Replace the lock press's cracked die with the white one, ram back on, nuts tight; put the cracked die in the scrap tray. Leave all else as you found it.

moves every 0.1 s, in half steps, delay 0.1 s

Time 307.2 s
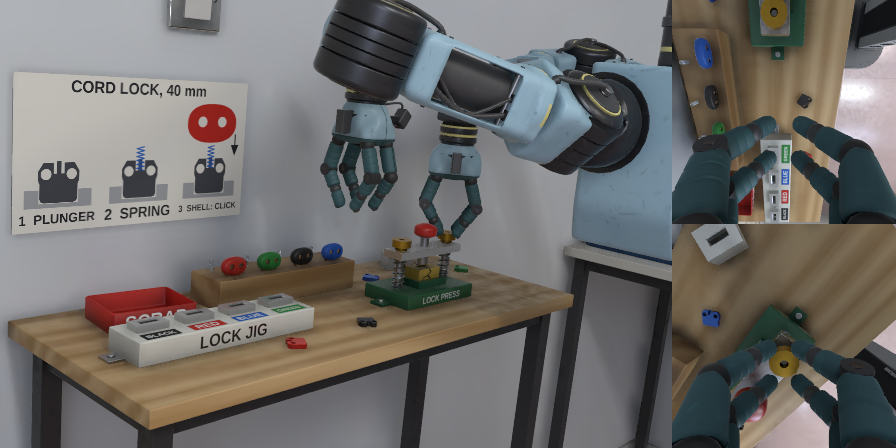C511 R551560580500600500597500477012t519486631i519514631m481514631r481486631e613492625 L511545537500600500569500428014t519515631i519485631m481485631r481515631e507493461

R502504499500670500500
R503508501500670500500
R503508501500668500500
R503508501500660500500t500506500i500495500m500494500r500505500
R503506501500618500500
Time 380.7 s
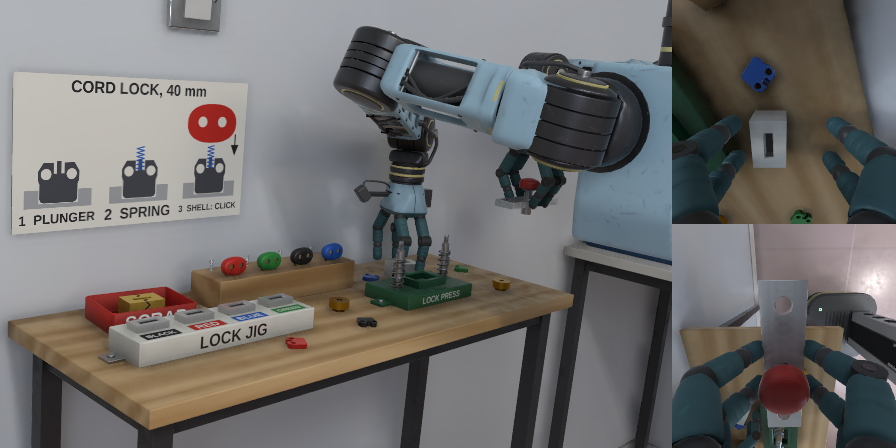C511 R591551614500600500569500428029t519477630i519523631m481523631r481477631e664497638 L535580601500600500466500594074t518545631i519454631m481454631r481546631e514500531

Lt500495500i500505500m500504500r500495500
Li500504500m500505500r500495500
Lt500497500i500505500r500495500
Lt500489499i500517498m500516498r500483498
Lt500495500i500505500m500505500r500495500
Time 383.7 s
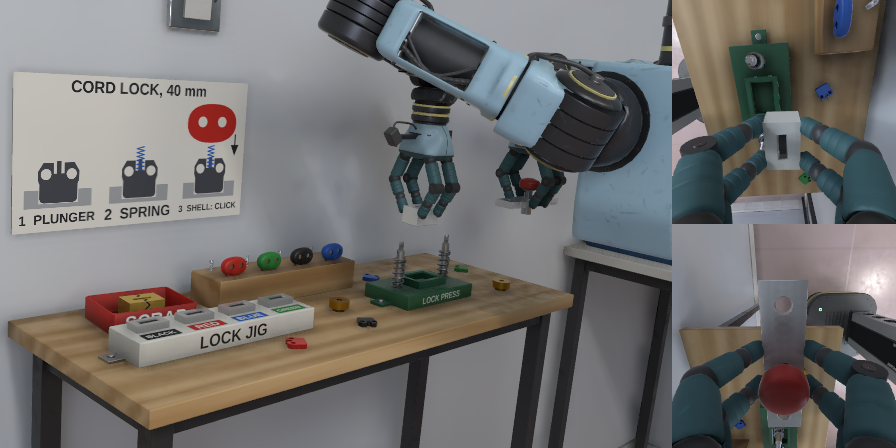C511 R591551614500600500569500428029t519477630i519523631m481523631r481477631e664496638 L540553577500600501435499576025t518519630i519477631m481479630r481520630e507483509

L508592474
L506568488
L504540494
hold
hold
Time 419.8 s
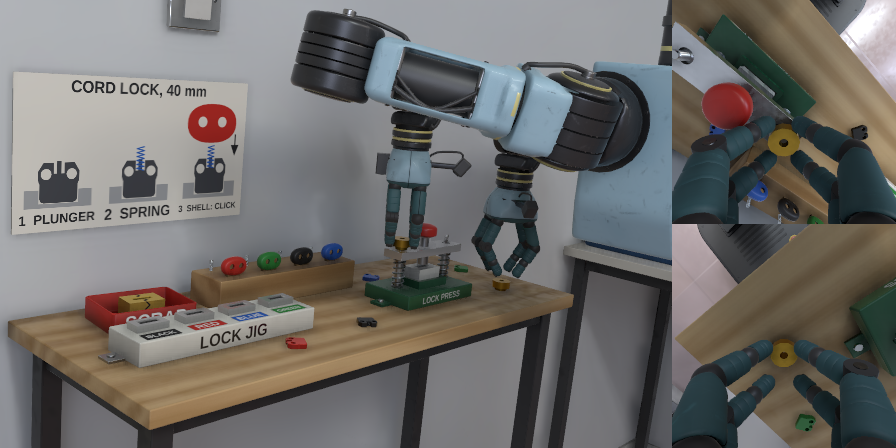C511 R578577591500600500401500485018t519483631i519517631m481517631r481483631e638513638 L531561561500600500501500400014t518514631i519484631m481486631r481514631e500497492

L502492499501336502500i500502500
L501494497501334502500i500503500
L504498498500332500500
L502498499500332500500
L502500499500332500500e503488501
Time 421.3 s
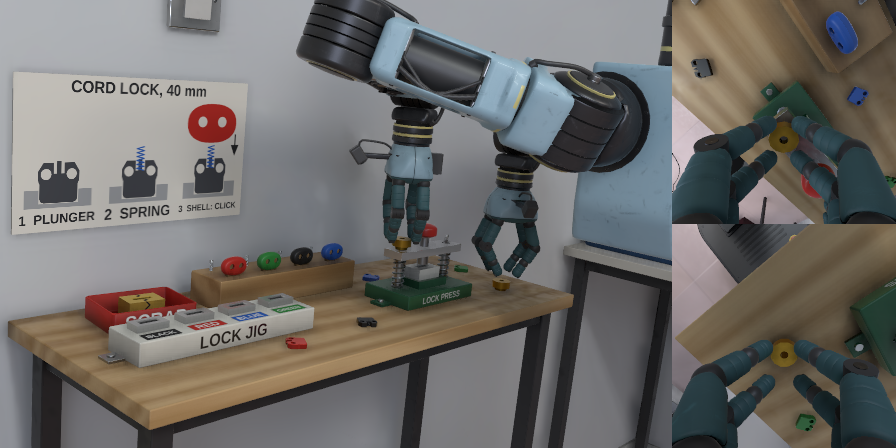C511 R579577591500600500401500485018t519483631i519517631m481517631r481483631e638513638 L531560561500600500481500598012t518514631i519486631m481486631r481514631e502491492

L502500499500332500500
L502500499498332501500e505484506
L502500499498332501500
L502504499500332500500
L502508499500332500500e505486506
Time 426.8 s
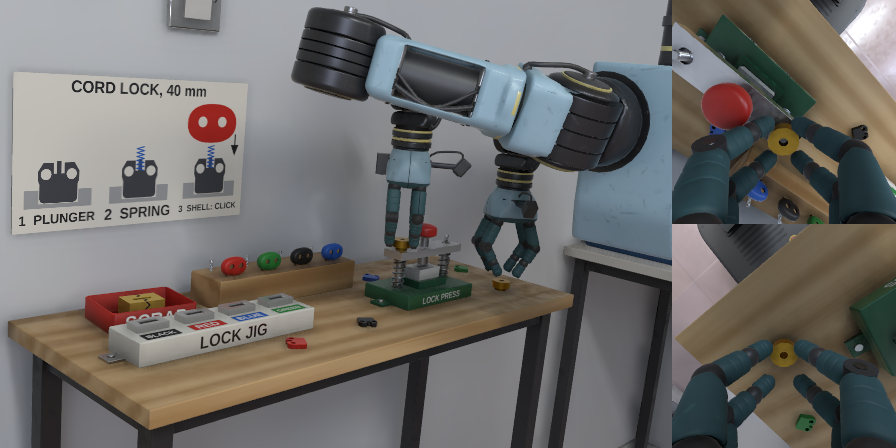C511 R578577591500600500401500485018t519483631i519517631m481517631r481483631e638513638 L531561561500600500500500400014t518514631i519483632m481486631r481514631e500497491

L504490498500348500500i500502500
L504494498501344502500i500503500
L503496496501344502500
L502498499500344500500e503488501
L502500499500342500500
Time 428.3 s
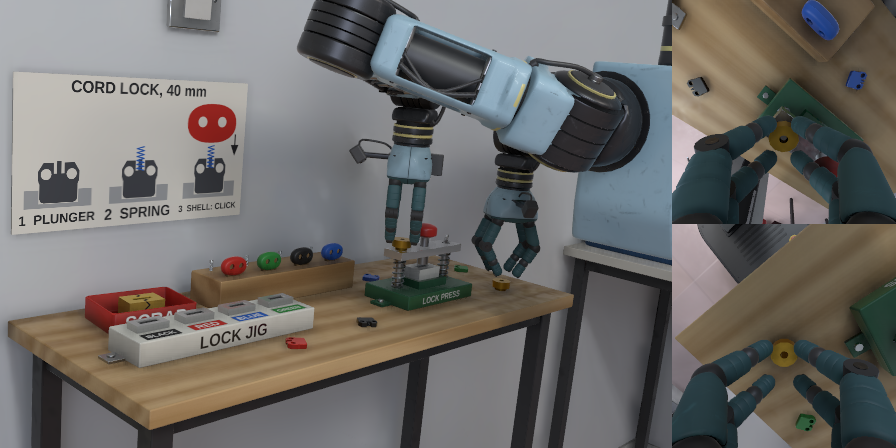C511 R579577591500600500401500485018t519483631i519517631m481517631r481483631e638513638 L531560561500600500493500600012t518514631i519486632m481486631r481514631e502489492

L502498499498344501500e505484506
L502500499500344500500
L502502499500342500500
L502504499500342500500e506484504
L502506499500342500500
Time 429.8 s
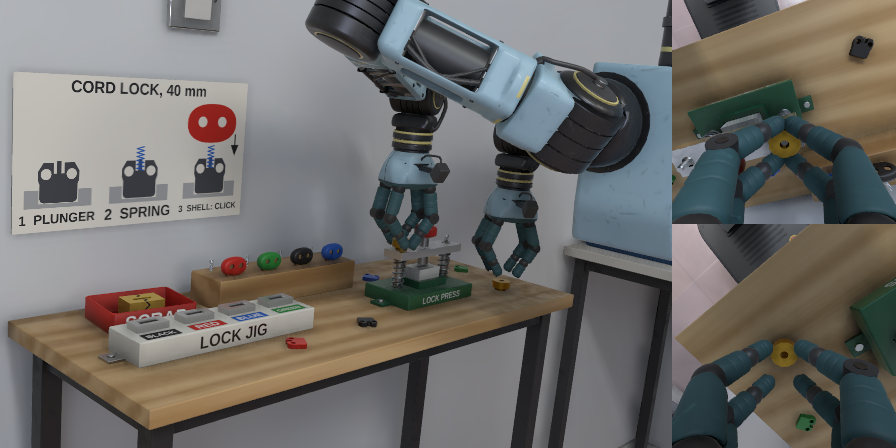C511 R579577591500600500401500485018t519483631i519517631m481517631r481483631e638513638 L531562561500600500410500456000t519506630i519494631m481494630r481507630e504484493

L501498497500508500500
L501498497500546500500
L499498498500590500500t499493497
L499498498500624500500
L499498498500642500500e494516501
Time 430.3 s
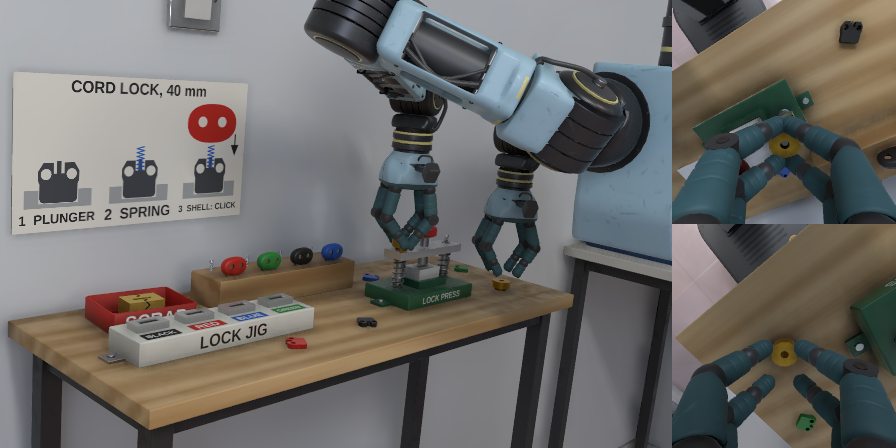C511 R579577591500600500401500485018t519483631i519517631m481517631r481483631e638513638 L531562561500600500402500481000t519504629i519495630m481496629r481506630e504485493

L499498498500648500500
L499498498501652502500
L499498498501652502500e497508499
L500498500500652500500
L500498500500652500500
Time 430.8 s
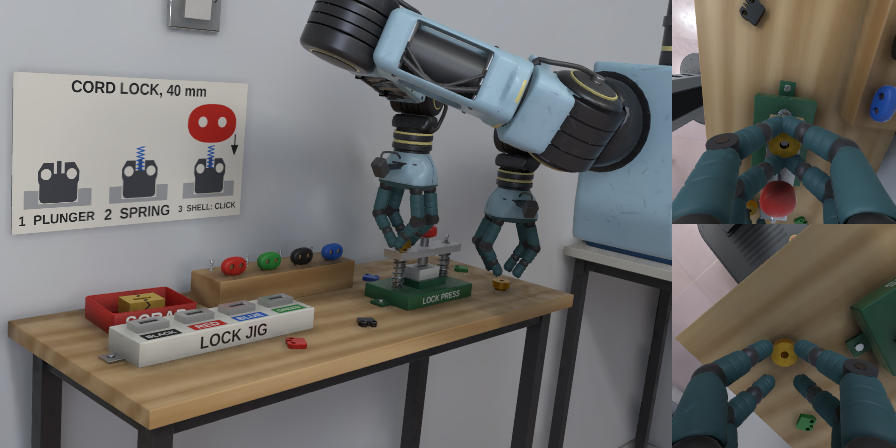C511 R579577591500600500401500485018t519483631i519517631m481517631r481483631e638513638 L531562561500600500430500571000t519504629i519494631m481496629r481506630e502488493

L500498500500652500500
L500498500502654499500
L500498500502650499500e496510497
L500498500500636500500
L500498500500618500500
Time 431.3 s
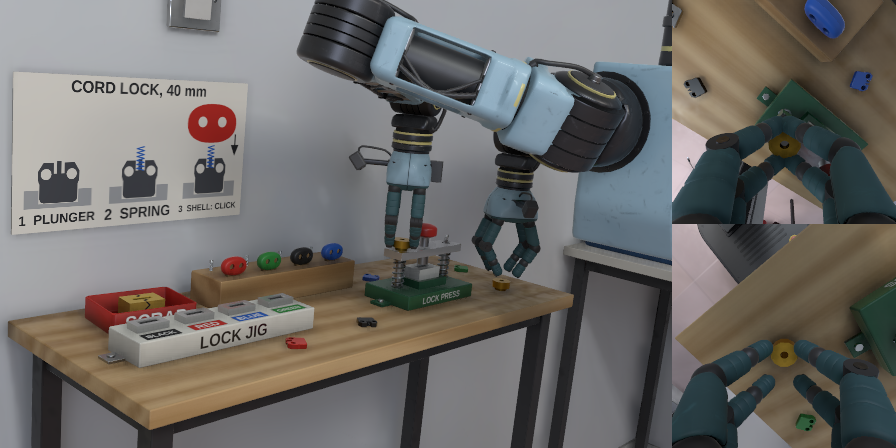C511 R579577591500600500401500485018t519483631i519517631m481517631r481483631e638513638 L531563561500600500531500595000t519504629i519495631m481496629r481506630e501491492

L502498499500606500500
L502498499500598500500
L502498499500596500500
L502498499500594500500t499495498i500513494m500510496r500488495e499502498
L502498499500594500500
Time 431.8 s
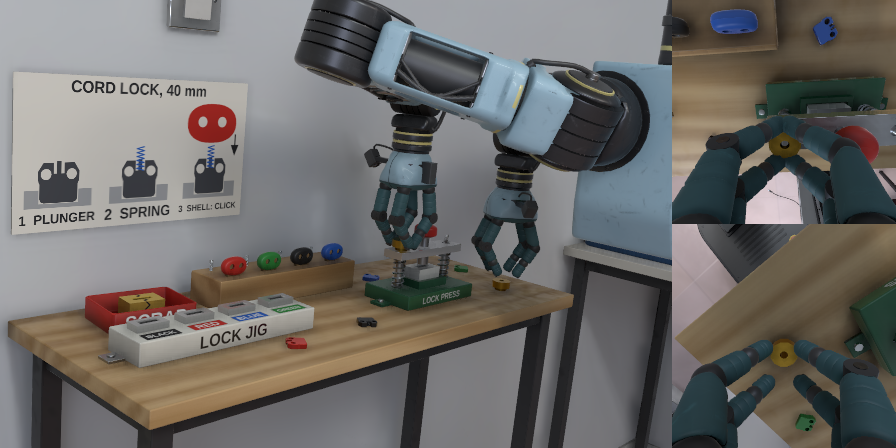C511 R578577591500600500401500485018t519483631i519517631m481517631r481483631e638513638 L531563561500600500584501554000t519504629i519495631m481496629r481506630e501492492

L502498499500594500500m500510495
L502498499500594500500
L502498499500594500500
L502498499500594500500
L502498499499594498500e498504501
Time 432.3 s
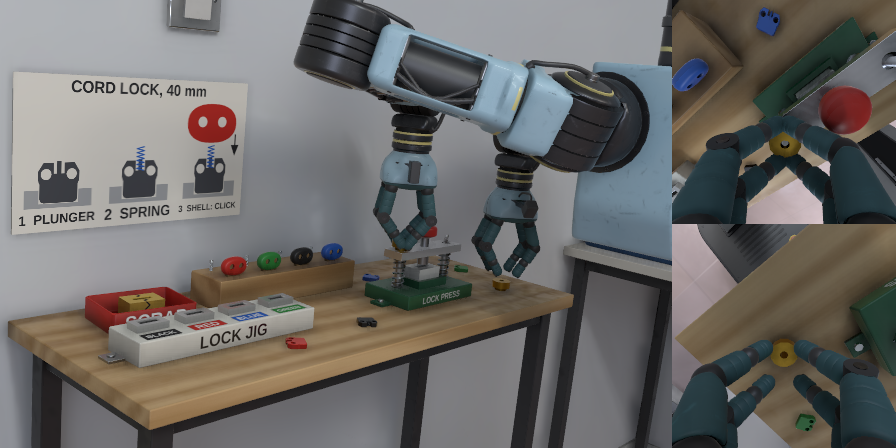C511 R578577591500600500401500485018t519483631i519517631m481517631r481483631e638513638 L531562561499600500600501495000t520504629i519494631m481497629r481507631e501494492

L502498499499594498500t499494497i500515492m500511494r500486493
L504498498500594500500t499493497i500517491m500512494r500484492
L504498498500594500500
L504498498500590500500
L504498498500576500500
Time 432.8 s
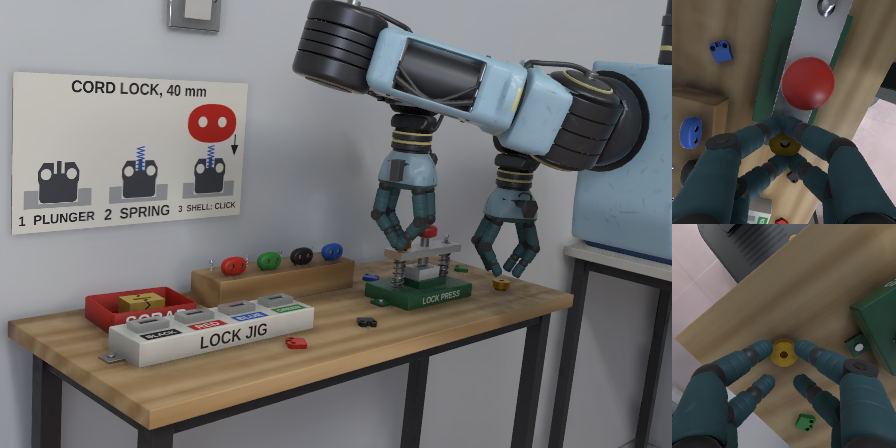C511 R578577591500600500401500485018t519483631i519517631m481517631r481483631e638513638 L531562561500600500582500443000t520502629i519493631m481500628r481508631e501494492

L502498499500478500500
hold
hold
hold
hold
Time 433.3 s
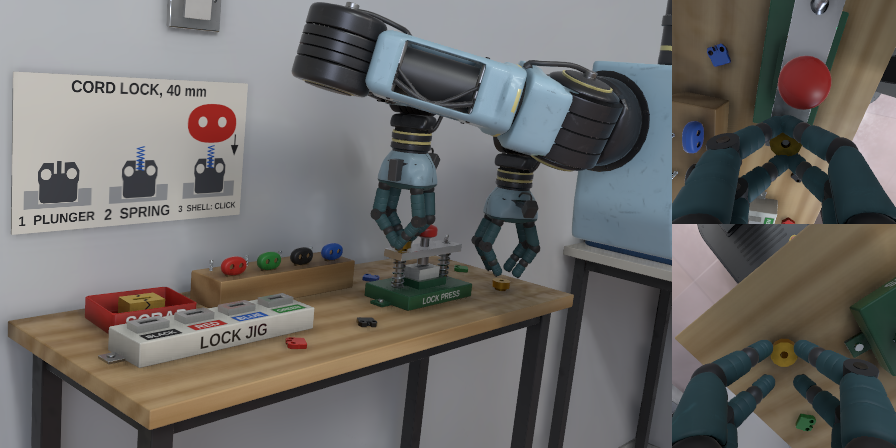C511 R578577591500600500401500485018t519483631i519517631m481517631r481483631e638513638 L531562561500600500583500445000t520502629i519494631m481500628r481507631e500495492

Lt499496498i500514493m500508496r500486493
Lt499501499i500506496m500500499r500494496
Lt499509501i500496499m500490502r500504499
Lt499511502i500491500m500486503r500508500
L504498498t499511502i500491500m500485503r500508500
Lt498508502i500492501m500487503r500507501
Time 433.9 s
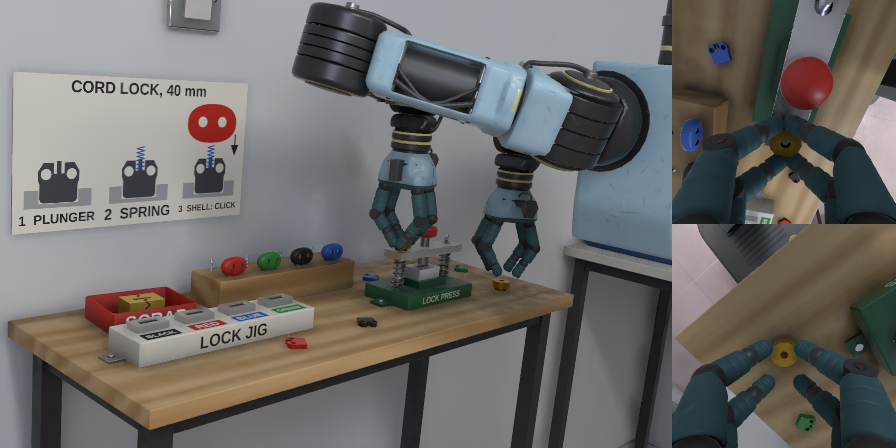C511 R579577591500600500401500485018t519483631i519517631m481517631r481483631e638513638 L531562561500600500584500446002t520509630i519491630m481494629r481510630e500495492

Li500496501r500503501
Lt499500500i500499500m500499500
L502490499t500499499
L502472499e504484498
L498444492t501503500i500497500m500498500r500503500e506478488
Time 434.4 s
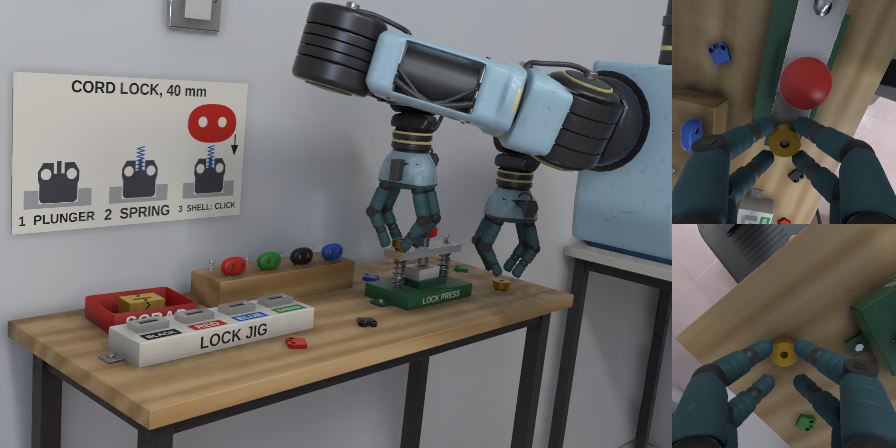C511 R578577591500600500401500485018t519483631i519517631m481517631r481483631e638513638 L531562561500600500584500446015t518516631i519484631m481483632r481516631e500495492

L490416483e508468470
L474406459t500506500i500494500m500495500r500506500
L451420426
L432442400t500506500i500494500m500494500r500506500
L421460383
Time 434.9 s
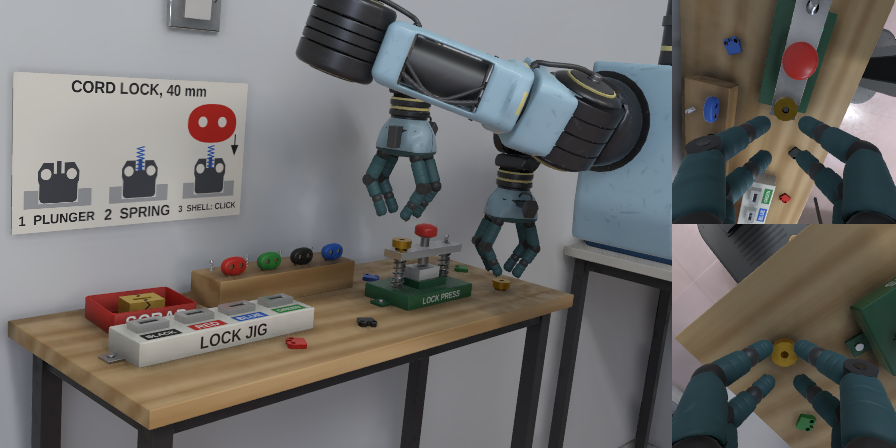C511 R579577591500600500401500485018t519483631i519517631m481517631r481483631e638513638 L528549556500600500584500446025t519521631i519480631m481480631r481521631e502491484

L423470386t500504500i500496500m500496500r500504500
L436478404t500502500
L455484429
L475492457
hold
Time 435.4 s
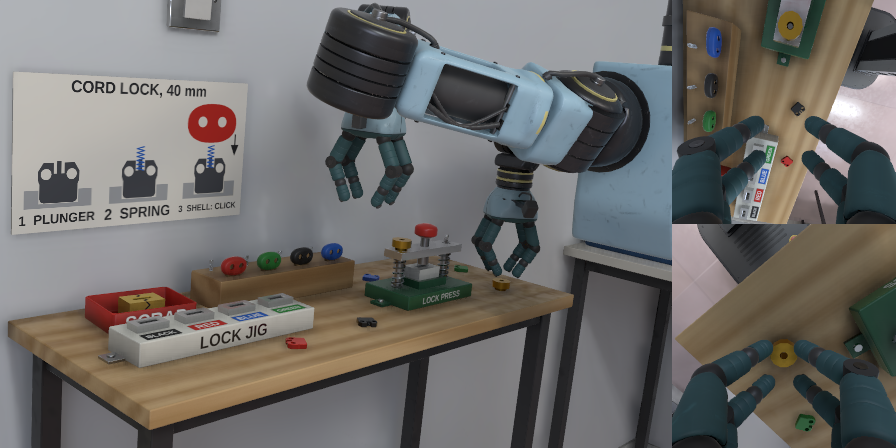C511 R578577591500600500401500485018t519483631i519517631m481517631r481483631e638513638 L513542536500600501584500446035t519526631i519474631m481475632r481526632e507500460

L497498493
hold
hold
hold
R504510498t500501500i500499500m500499500r500501500
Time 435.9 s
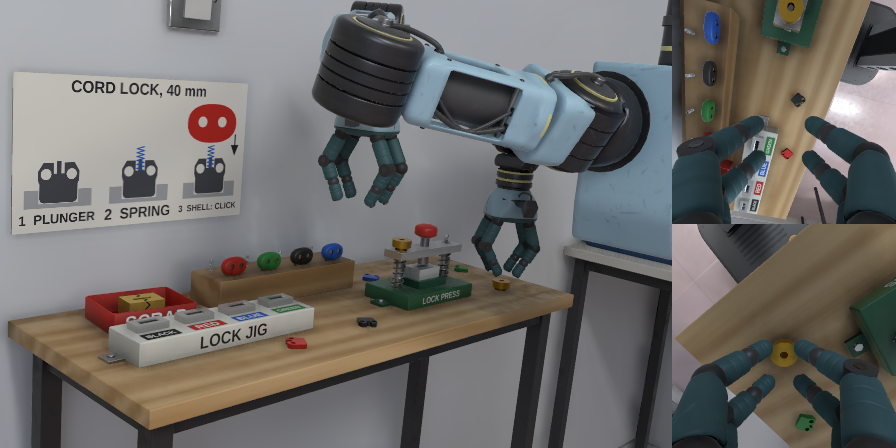C511 R578577591500600500401500485018t519483631i519517631m481517631r481483631e638513638 L512542534500600500584500446035t519526631i519474631m481475632r481526632e507500459

R504522498i500500501
R504532498t500506498i500493497m500492497r500508497
R502532499t500501500i500499500m500499500r500501500
R502524499t500506498i500491497m500491497r500509497
Rt500499501i500502501m500502501r500498501
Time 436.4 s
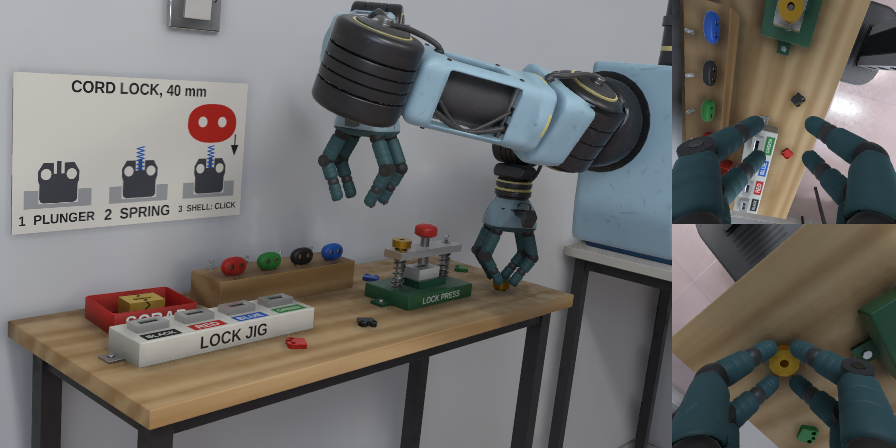C511 R579582591500600500401500485011t519486631i519513630m481513630r481487630e637515638 L512542534500600500584500446035t519526631i519474631m481475632r481526632e507500459

Ri500502501
Ri500504502
Ri500502501
hold
Rt500505500i500495500m500496500r500504500
R502502499
Rr500504500
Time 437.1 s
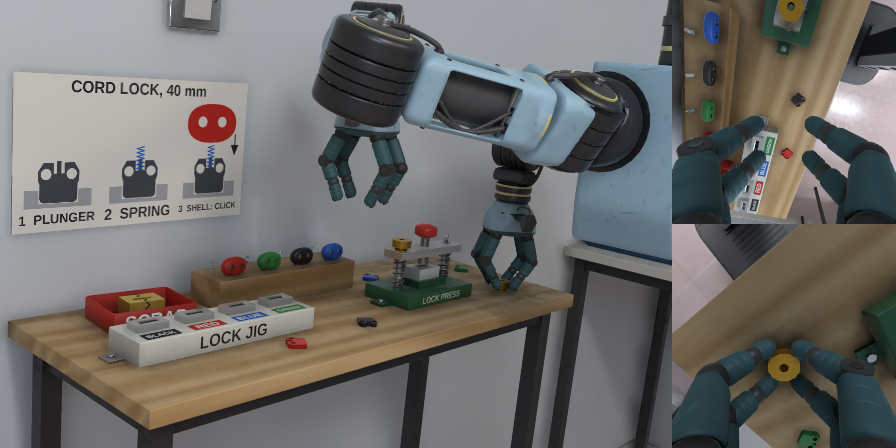C511 R579583591500600500401500485011t519486631i519514631m481514631r481486631e637516638 L512542534500600500584500446035t519526631i519474631m481475632r481526632e507500459

Rt500503499i500496499m500497499r500504499
Rt500505498i500493497m500493498r500507498
Rt500505498i500493497r500507497
hold
Rr500505498
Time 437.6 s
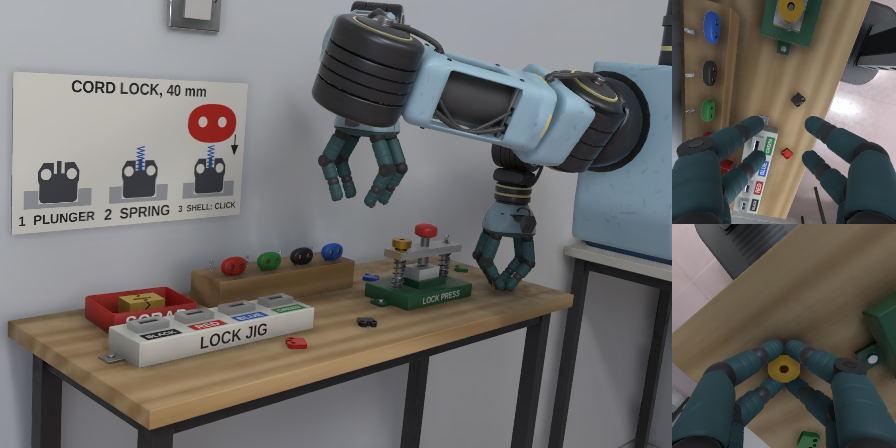C511 R579583591500600500401500485000t519492630i519508630m481508630r481492630e637516638 L512542534500600500584500446035t519526631i519474631m481475632r481526632e507500459

hold
R503496501t500502499i500496499m500497499r500503499
R503478501500498500500
R503456501500496500500m500498499
R502420499500494500500
R499390498500492500500
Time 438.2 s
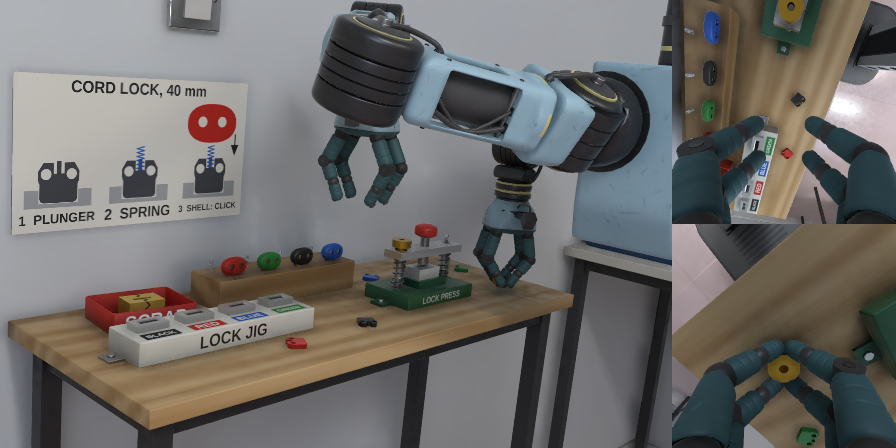C511 R579581591500600500401500484000t519493630i519508631m481508630r481492630e638515638 L512542534500600500584500446035t519526631i519474631m481475632r481526632e507500459

R488372493500490500500
R469370486500488500500t499501500i500497499r500503499
R435396471500486500500
R400428459500486500500
R380460449500486500500r500502499e379474447
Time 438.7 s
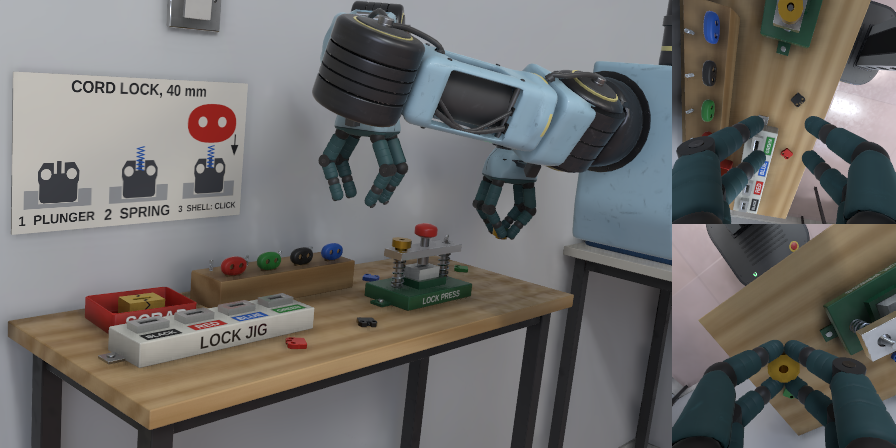C511 R574559589500600500403500477000t519492631i519508631m481508630r481492630e634505637 L512542534500600500584500446035t519526631i519474631m481475632r481526632e507500459

R377482448500488500500t500501500i500498500m500499500
R400504457500490500500r500501500
R432520470499492503500i500499499
R464522484t500500499i500499499m500499500
R486516494
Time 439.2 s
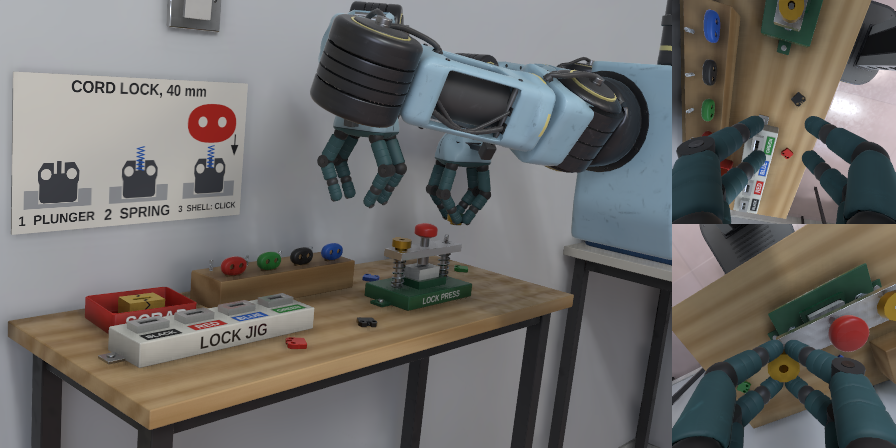C511 R553555581501600500405501470000t519492631i519508631m481508630r481491631e614503628 L512542534500600500584500446035t519526631i519474631m481475632r481526632e507500459

Rr500501500
hold
Rt500502499i500496498m500496498r500504498
Rt500503499i500494498m500495498r500506497
R503500501t499504499m500494498r500506497
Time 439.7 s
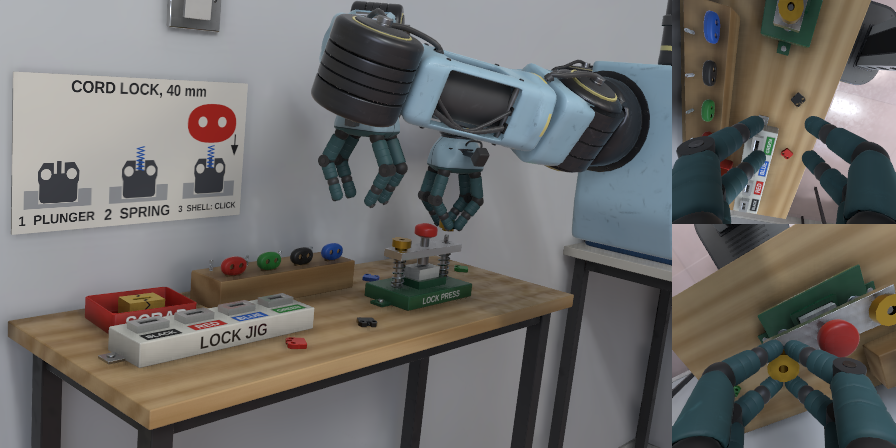C511 R551557580500600500405500469000t519492630i519508630m481508630r481492631e612504627 L512542534500600500584500446035t519526631i519474631m481475632r481526632e507500459

R503504501500496500500t499504499i500493497m500493497r500508497
R503508501500490500500m500494497r500507497
R502512499500486500500t500503499i500495498m500496498r500505498
R502514499500484500500t500501500i500497499m500497499r500503499
R502514499500482500500i500498499m500498499r500502499
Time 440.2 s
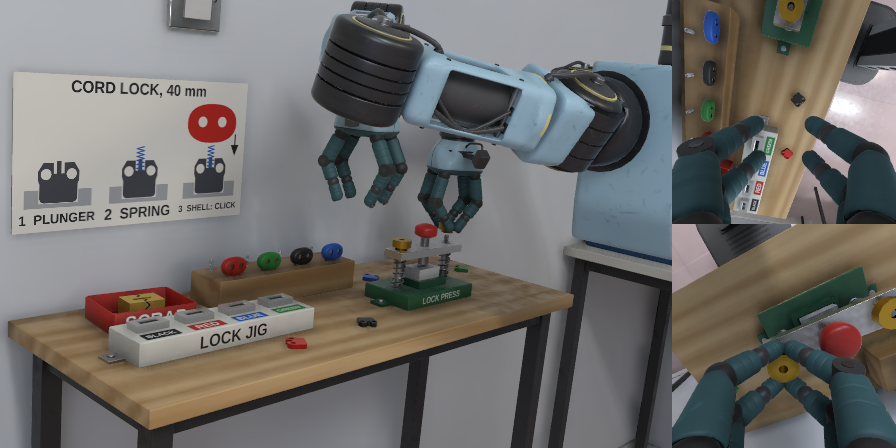C511 R551559580500600500406500465000t519493630i519507630m481507630r481493630e612504627 L512542534500600500584500446035t519526631i519474631m481475632r481526632e507500459

R503516501500482500500m500499500
R504514500500484500500t499500500i500499500r500501500
Ri500499500m500501500
Rr500501500
Ri500499500
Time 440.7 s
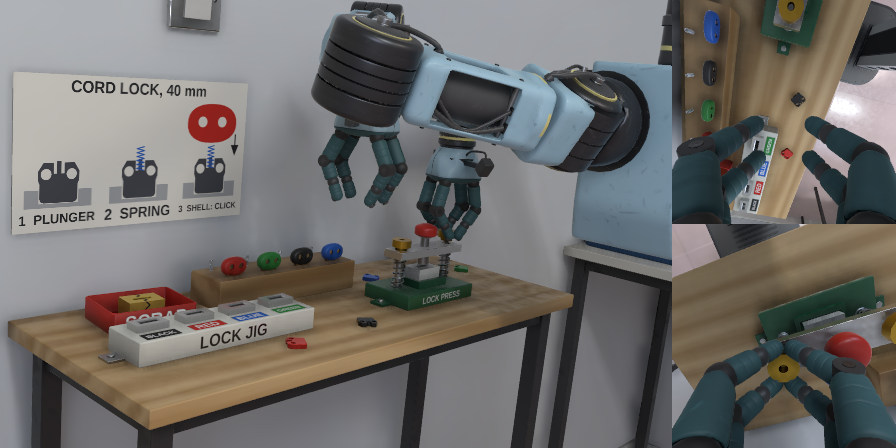C511 R551561580500600500410500455000t519492631i519508631m481508631r481492631e612506627 L512542534500600500584500446035t519526631i519474631m481475632r481526632e507500459

hold
hold
R502500499500548500500i500499499
R503500501500598500500
R503500501500640500500
